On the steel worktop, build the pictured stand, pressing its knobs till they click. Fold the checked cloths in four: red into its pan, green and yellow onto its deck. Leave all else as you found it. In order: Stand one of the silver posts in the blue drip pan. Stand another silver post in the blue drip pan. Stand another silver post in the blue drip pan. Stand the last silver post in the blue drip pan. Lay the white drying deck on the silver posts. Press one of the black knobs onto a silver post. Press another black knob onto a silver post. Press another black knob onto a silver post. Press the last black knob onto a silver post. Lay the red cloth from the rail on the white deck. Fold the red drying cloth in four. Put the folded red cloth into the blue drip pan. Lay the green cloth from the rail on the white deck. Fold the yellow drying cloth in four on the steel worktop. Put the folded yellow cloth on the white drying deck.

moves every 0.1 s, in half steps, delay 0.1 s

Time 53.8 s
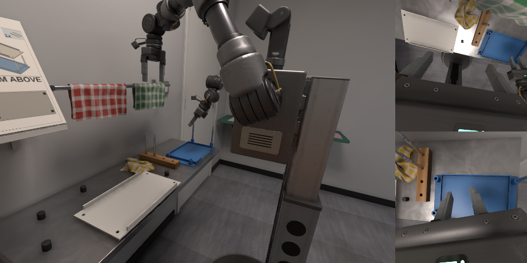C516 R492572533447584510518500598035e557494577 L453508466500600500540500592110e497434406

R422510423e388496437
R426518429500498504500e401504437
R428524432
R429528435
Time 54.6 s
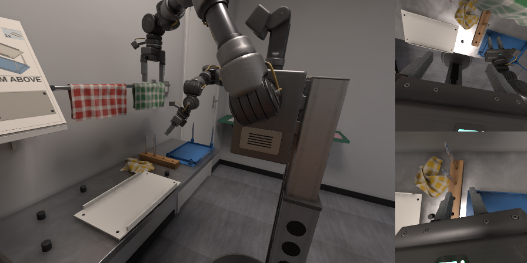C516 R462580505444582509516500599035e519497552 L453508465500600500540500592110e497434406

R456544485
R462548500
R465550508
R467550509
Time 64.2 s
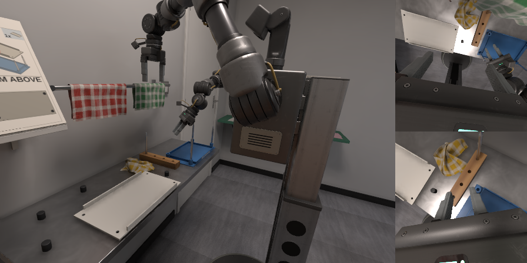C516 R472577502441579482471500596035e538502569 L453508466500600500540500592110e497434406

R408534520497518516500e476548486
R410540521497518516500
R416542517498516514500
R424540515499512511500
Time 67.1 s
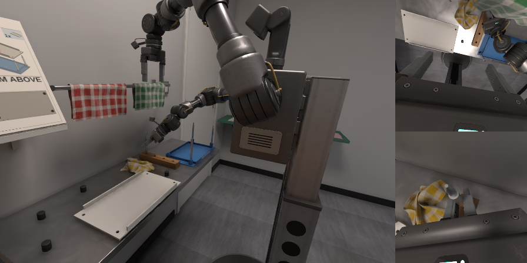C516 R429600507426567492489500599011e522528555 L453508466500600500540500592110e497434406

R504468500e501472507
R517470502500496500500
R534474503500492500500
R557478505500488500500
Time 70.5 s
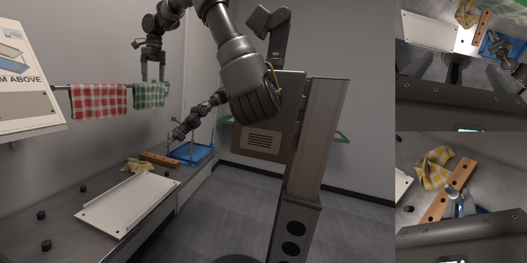C516 R460599510429568480473500596011e545527572 L453508465500600500540500592110e497434406

R500512500
R501512498
R501512498
R501514498
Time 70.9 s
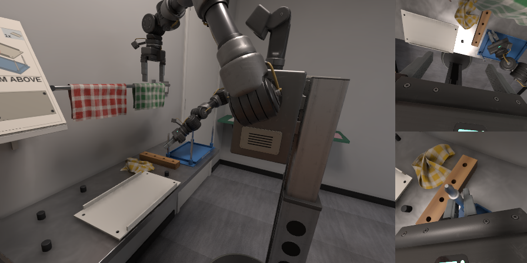C516 R460602510428567480473500596011e545529572 L453508466500600500540500592110e497434406

R500516500
R497500501500500500500
R500502500
hold
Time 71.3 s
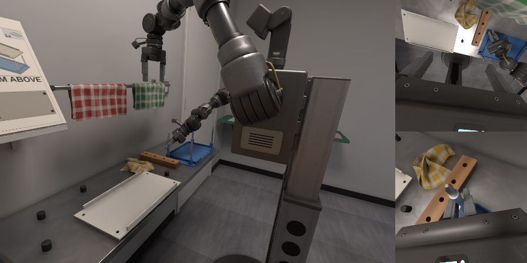C516 R460602510428566480473499596011e545529572 L454508465500600500540500592110e497434406

hold
R500502500500500500500
hold
R498502499501500498524
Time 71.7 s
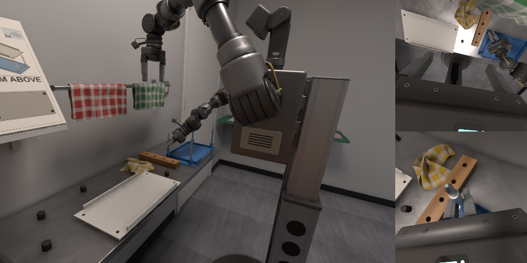C516 R460602510428566480473499596011e545529572 L454508465500600500540500592110e497434406

hold
R500502500
hold
hold
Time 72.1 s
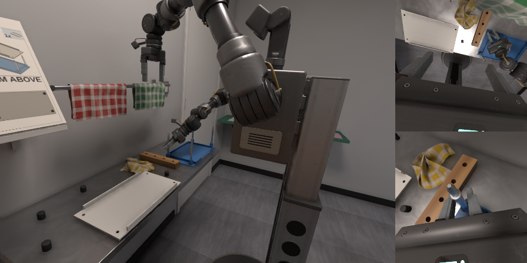C516 R460602510429567480473499596031e545529572 L453508465500600500540500592110e497434406

hold
hold
hold
R503496499 L501502494500494500500
R506490501499500497500 L502502487500488500500
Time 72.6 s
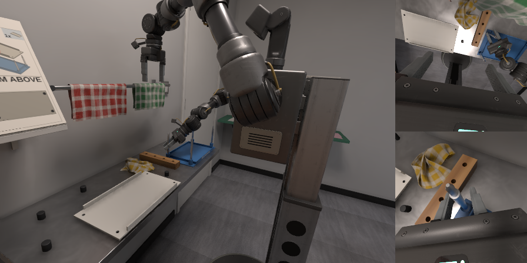C516 R460602510429567480473499596035e545529572 L453508465500600500540500592110e497434406

R510482503 L501504479500476500500
R514478502500500496500 L501506470500468500500
R518476504503500495500 L502508463500462500500
R518472504503500495500 L500508462500458500500
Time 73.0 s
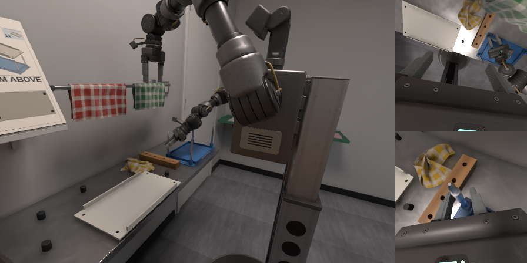C516 R462599511430568480473500596035e546526573 L454509462500600500527500596110e496433403

R518472504501500494500 L500508462500458500500
R518472504501500494500 L500508462500458500500e481498462
R519472507501500494500 L503508461500458500500e469502458
R520472505501500494500 L501510461500458500500e461508457
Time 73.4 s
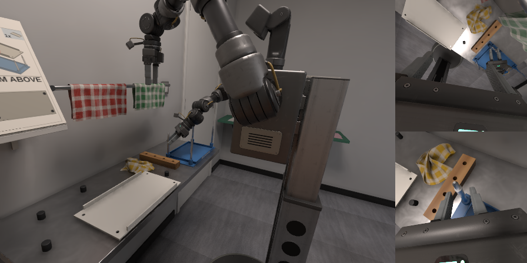C516 R465594512432571481473500596035e547521574 L454511455500600500499500600110e493432396

R518474504501500494500 L501510461500458500500e463510458
R517474502501502494500 L501512461500458500500e463514458
R517474502498504490500 L502514459500458500500e465514457
R515474501496508489500 L500520458500460500500e464518456
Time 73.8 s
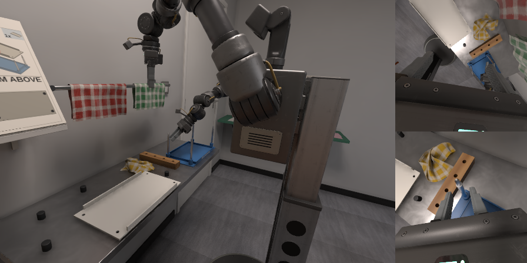C516 R469588513435574481473501596035e548515575 L454513447500600500470500595110e485433387

R513474500494512488500 L499524455498458499500e460522454
R514476498494516486500 L500528453498458499500
R515476496492516485500 L500528453500458500500
R515476496494514486500 L500528453500458500500
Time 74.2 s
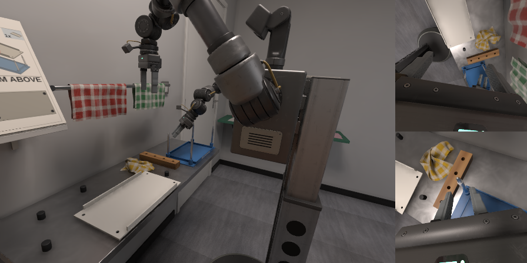C516 R472583513440578483481506598035e546508574 L454517438500600500444500583110e478437378

R515476496494514486500 L501526452500458500500
R515476496494514486500 L502526454500460500500
R515476496492516485500 L502528454500458500500
R513476495492516485500 L499528455500458500500
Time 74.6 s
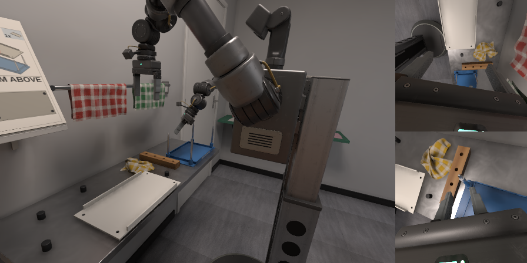C516 R475579512446583485491512599035e544501572 L454523429500600500423500563110e474441368

R511482492491516487500 L499528455500458500500
R506488487493518488500e478468481 L500530458500460500500
R500494482492520489500 L501532461500458500500
R494498475490522489500 L500532462500458500500
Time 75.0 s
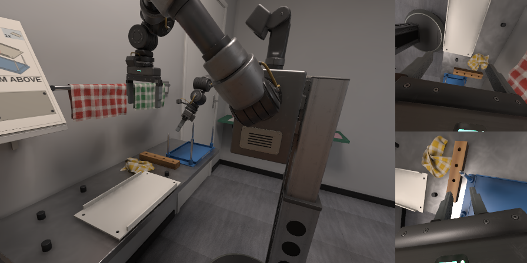C516 R477575511452586486504519598035e542495570 L454528420500600500408499539110e470445360

R491502472487522489500 L498532463500458500500
R491502472489522490500 L499532464498460499500
R493504472489522490500 L499532464498458499500e491516472
R491502472489522490500 L501530465500458500500e494516471
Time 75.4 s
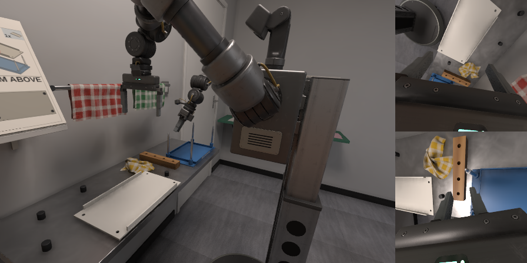C516 R476575505456589486521525595035e535492565 L454535413500600500401500511110e467449353

R491502472489522490500 L501530465500458500500e493518468
R492502470489522490500 L499532464500460500500e491522469
R492502470489522490500 L498534463500458500500e491524469
R491502473489522490500 L499530466500460500500e492522470
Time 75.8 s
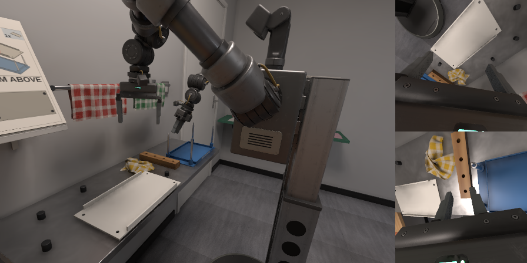C516 R474575500460591486536530588035e529491560 L454541406500600500402500482110e466453347

R494502484 L501518479500474500500
R499500493497506496500 L502508492
hold
hold
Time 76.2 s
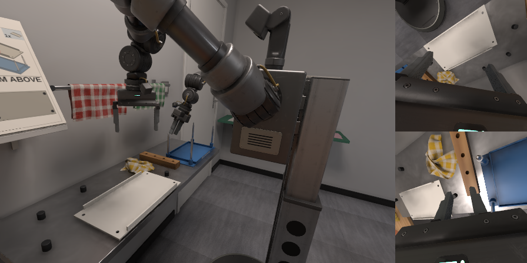C516 R473576496463592485547532583035e526491557 L454546401500600500407500464110e465456343

hold
R494500488495508497500 L500512487500484500500
R492502476492516494500 L500524471500468500500
R491504469489522490500 L498532462500458500500
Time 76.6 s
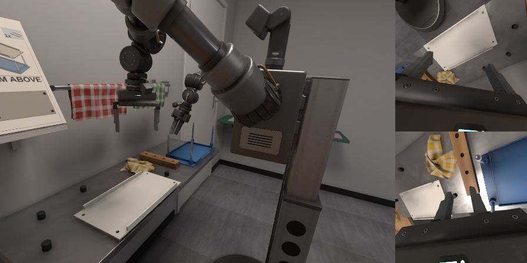C516 R473576496463592485548533581035e525491557 L454546401500600500408500461110e464456343

R491502467489524490500 L498534462500458500500
R492502470489524490500 L499532464500458500500
R493502472489522490500 L501532465500458500500e490540464
R493504472489522490500 L501532465500458500500e491542463
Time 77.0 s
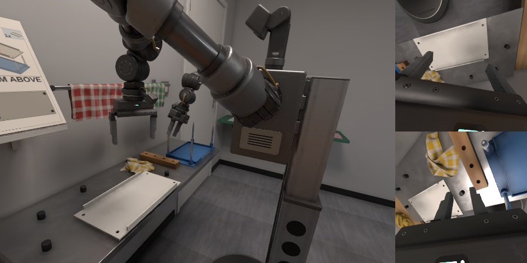C516 R471576490467593484562535570035e521492553 L453553394500600500423500436110e463462337

R491502472489522490500 L499532464500458500500
R491502469489522490500 L499532464500458500500
R490502471489522490500 L500532467500458500491
R487508472489524490500 L500534471501458498500
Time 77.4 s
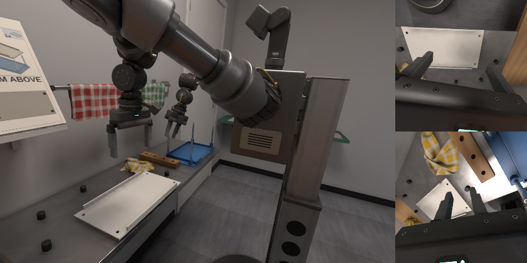C516 R469577484470594481574535557035e517493549 L453559387500600500444500417110e462469329

R484512473492524489500 L502534477502460496484
R479518474492524489500 L502536481502460496500
R477522474494524490500 L502536486503460495493
R476524475494524490500 L503538488502458492500
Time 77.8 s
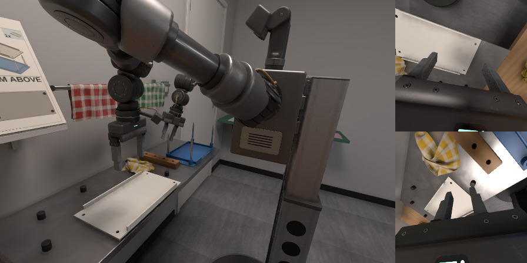C516 R466579478474594480585532542035e512496544 L454566382502600501470502405094e462475324

R476524475494524490500e476512466 L503538490502458492493
R474522476494524490500e476516466 L503538488503458493500
R474522476495524491500e478516467 L503536488503460495493
R475524474495526491500 L503536488503460493500e500548473
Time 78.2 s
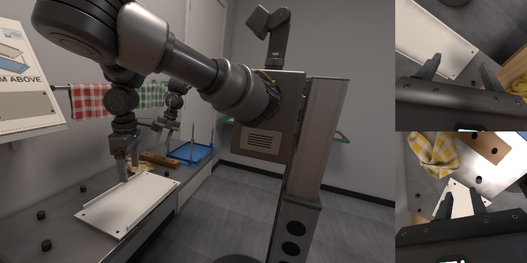C516 R461584474477595480593527526035e508499537 L454574380506600504498504400080e461482321

R476526475495524491500 L503538488503460493493e501554474
R476524475494524490500 L503538490503458493500
R476524475494524490500 L503538490503458495493
R476522475494526490500 L503536490503458495500e508542479
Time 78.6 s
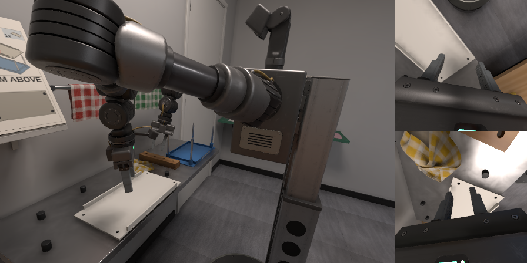C516 R456589469481596480597521509035e503504530 L455581377510599508526505404066e461491316

R476524475494524490500 L503536488502460492493e509546471
R475524474494524490500 L502536487503460493500e512540475
R473522474495524491500 L501536489503458493493
R475522474495526491500 L503536490503458493500
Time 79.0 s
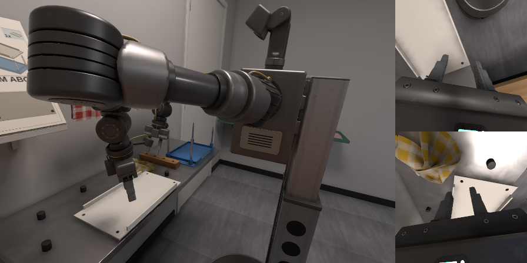C516 R452594464484596479599514491035e500509523 L455588375512598513553505415052e463499311

R476522475494526490500 L503538490503458493493e516540476
R477524474494524490500 L503536490503460493500e517540479
R475524474495524491500 L503536490503460493497
R476524475495524491500 L501534489503460495500
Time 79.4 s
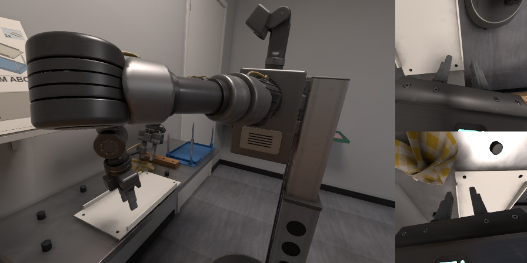C516 R446598459487597478596507474035e497513515 L455596373512598518575503434038e466505307

R477520478495522493500 L501532489501464494500
R484514483496516494500 L501524494502472496500
R490510489497512496500 L501518498502480496500
R495506496
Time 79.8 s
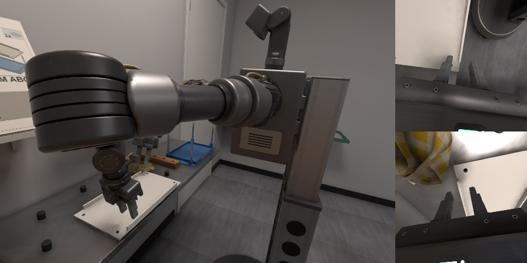C516 R442602454489597476592500460035e495518507 L455602371511597523589501454035e468510304

hold
hold
hold
R500498500
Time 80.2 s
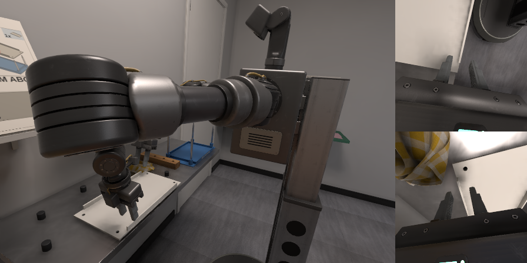C516 R441603453489597476591500458035e495519506 L455603371511597523590500457035e469510303

L501500498
hold
R500498500
hold
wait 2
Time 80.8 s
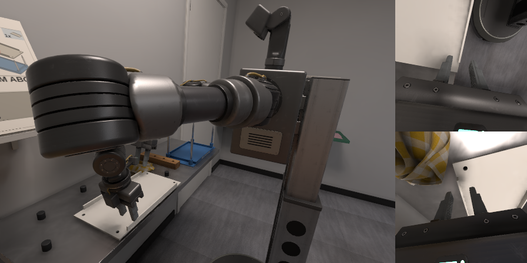C516 R441603453489597476591500458035e495518506 L456603371511597523590500457035e469510303

R500502500500500500497 L501502503500500500497
R498506499 L501506503
R498510499500500500495 L501510503
R499512497 L501512503500500500497
R499512497 L503512504
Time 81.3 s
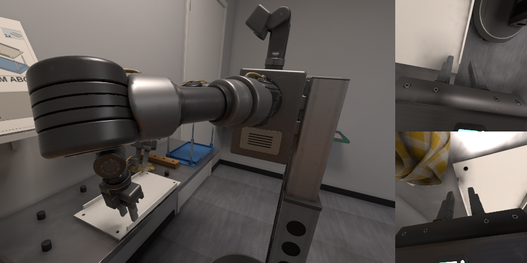C516 R441604453489597476591500458029e495519506 L456605371511597523590500457029e468511304

R499512497 L503510504
R498512499 L503510504
R498512499 L502510501500500500497
R496512498500500500497 L502512501
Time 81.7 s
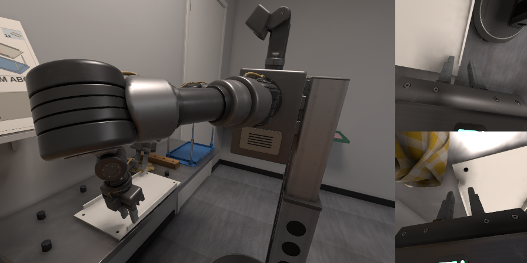C516 R441606453489597476591500458029e495521504 L456607372511597523590500457026e467512305

R497512496 L501512503
R499512497 L501512503
R499512497 L501510503
R498512499 L503510504
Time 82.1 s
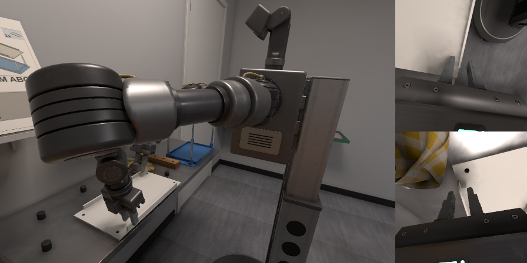C516 R440609452489597476591500458026e495522503 L456609372511597523590500457026e467513305

R499512497 L503510504
R499512497 L501512503
R497512496 L501510503
R496512498 L503510504
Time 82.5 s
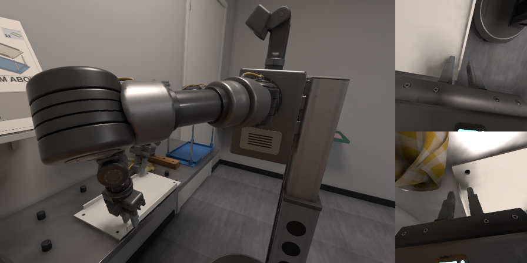C516 R440611451489597476591500458026e495524502 L456612373511597523590500457026e466514306

R498512499 L504510502
R499512497 L502512501
R499510497 L501510503
R499506497 L501506503
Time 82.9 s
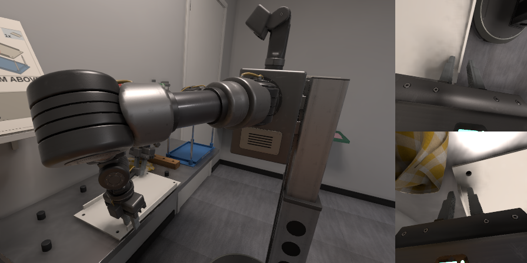C516 R439614451489597476591500458026e495526500 L457614373511597523590500457026e465515307

hold
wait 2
R500500500500502500474 L500500500500500500474
hold
hold
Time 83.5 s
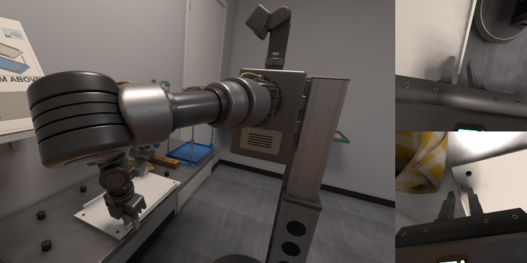C516 R439614451489597476590500457026e495526499 L457614373511597523590500457026e465515307

hold
hold
hold
hold
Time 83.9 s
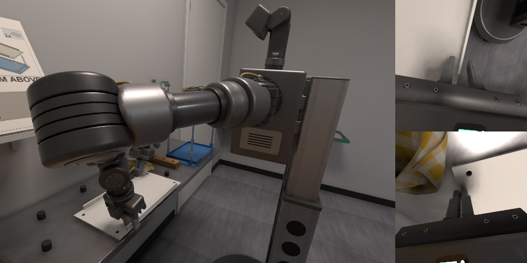C516 R439614451489597476590500457005e495526499 L457614373511597523590500457026e465515307

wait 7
R501500503
hold
hold
R501496503 L502494501
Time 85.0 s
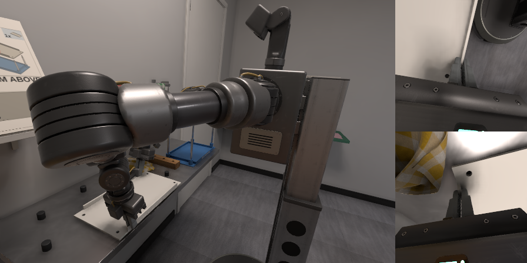C516 R439614451489597476590500457005e495526499 L457614374511597523590500457005e465515307

R501490503 L502488501
R499478502500500500500 L500476500
R501466503 L500466500
R504456506 L503458504e506478492
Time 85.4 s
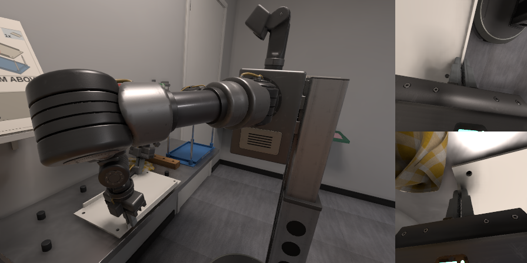C516 R439612451489597476590500457005e495525500 L457612374511597523591500458005e465514307

R509450513 L506452510e503472499
R517446526500502500500 L510446520500502500500e497474501
R525444536500504500500 L514444531500504500500e491476509
R530444548500506500500 L519444543500506500500
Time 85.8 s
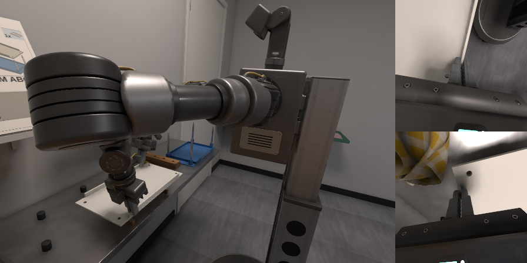C516 R441603454489597477590500456005e495520505 L458602376511597523590500457005e466510307

R536442555501506498500 L523442549500506500500
R540440559499506497500e522458579 L523442553500506500500
R540440559501506498500 L523442553502508501500
R541440557500506500500 L524442551
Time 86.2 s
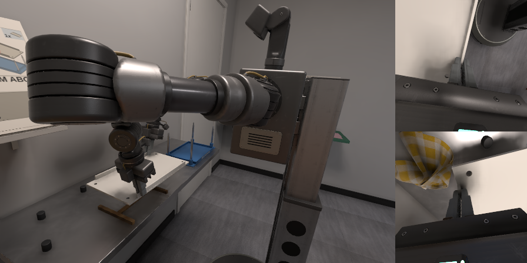C516 R448592464488597477588500453005e498513520 L462591386512597523589500454005e461505312

R539442557500506500500 L524442551500506500500
R537448553501506498500 L521446548501506498500e478458545
R531454546501506498500e528460547 L518454542501506498500e483460541
R524466534e522460533 L513466528
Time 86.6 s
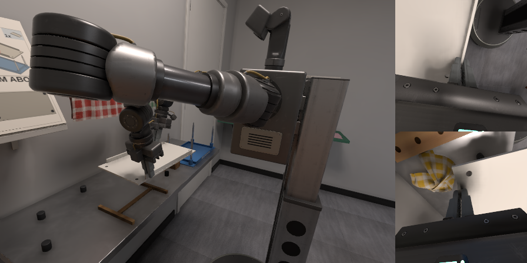C516 R455581474487597477587500450005e504506533 L466581396513597522587500450005e457497321

R516476521e516466521 L509478518502504501500
R508486511500502500500e510478511 L505488507
Re505490507
hold
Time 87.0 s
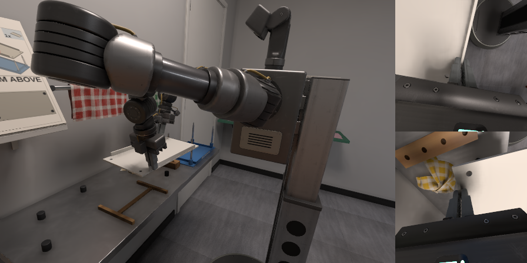C516 R458577477487597478586500449005e508500537 L468577399513597522586500449005e455493325

hold
R503496508 L502496505
R506492514 L506492512
R512486526500502500500 L508486524
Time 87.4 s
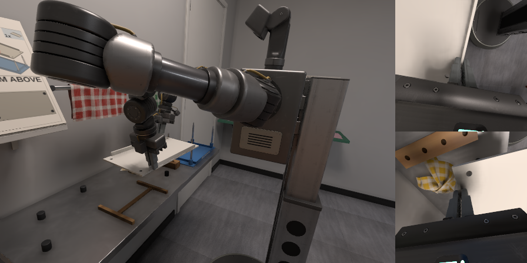C516 R458577478487597477586500448005e508500538 L468577399513597522586500449005e455493325

R516482536 L513482533500502500500
R521480548 L516480545
R527480560500502500500 L521480557
R531484570 L527484568
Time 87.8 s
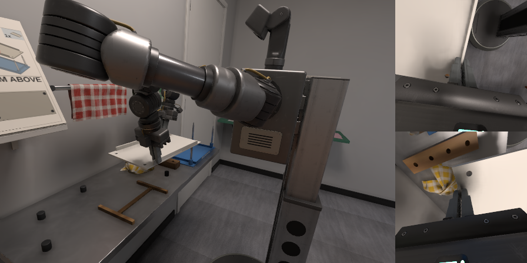C516 R461574485486596478585500448005e512498543 L470573407513597522585500448005e452490332

R533488578 L531488575e476478591
R535492584 L534494581e477480598
R537496589 L538496587e481482609
R536498591 L540498588e487486611
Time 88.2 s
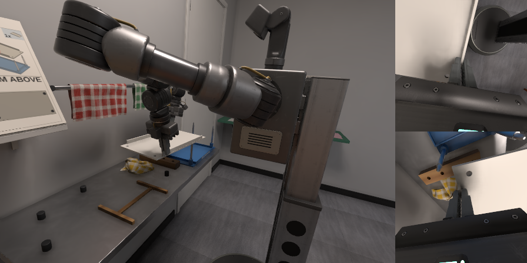C516 R468572500486596478585500448005e521497555 L476572422513597522585500448005e447485349

R536498591 L539498590e493488612
R536498591501500498500 L537498589e499490608
R536498591 L539498590e503492606
R537498589 L540498588e509494602
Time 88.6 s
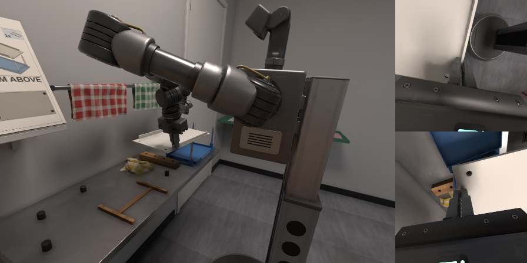C516 R475572518487596477585499448005e533497565 L484571439513597522585500448005e446483371

R538498592 L540498588e514496600
R536498591 L540500588502500501500e521498599
R535498590502500501500e557486525 L540500588502498501500e524500594
R529498587502498501500e550478520 L538500587e528500589
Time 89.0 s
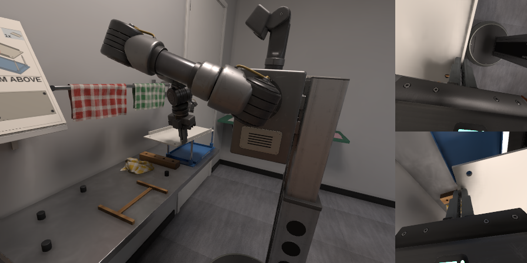C516 R482572535487596477586499449005e546498573 L491572457513597522586500448005e449482392

R526498585e541482515 L534498585501496498500e531502584
R520498583501496498500e531490510 L534498583501496498500
R516500583501496498500 L532498582502494501500
R512500581502494501500 L532500582502494501500
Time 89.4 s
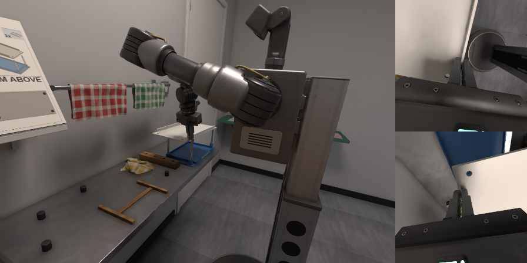C516 R487572552488596476587499451005e555495576 L498572473513597522587499451005e455482409

R512498581502496501500 L530500581502494501500
R515498580502496501500 L532500582502494501500
R514500578502496501500 L531500579502494501500
R512504572503496499500 L529502574501494498500e545504559
